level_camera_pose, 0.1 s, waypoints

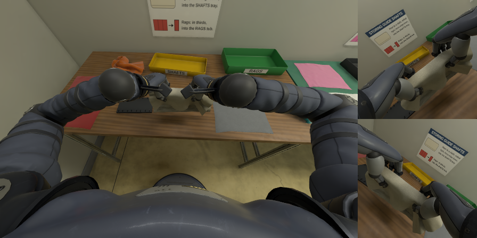R 56 350 318, -19 97 17, -16 -21 97, 5, tips 17 41 122, 21 63 125, 4 58 124, -12 57 122, -28 60 109. L -52 350 325, 22 97 15, -26 20 -95, 10, tips 15 -34 124, 21 -61 125, 4 -57 125, -13 -53 122, -27 -55 109. Base. Head 3 58. Camera 1351, 0 85 53, 100 0 0
R514588330481597517484479597005t500500500i500500500m500500500r500500500l500500500 L487588331522597515474520405010t500500500i500500500m500500500r500500500l500500500 B500500500 E500500

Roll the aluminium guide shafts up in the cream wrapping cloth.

R514587329481597517484480597000t500508497i500492498r500501500 L487587331522597515474520405008t500498499i500502499m500500498r500499500l500499500 B474500500 E501498
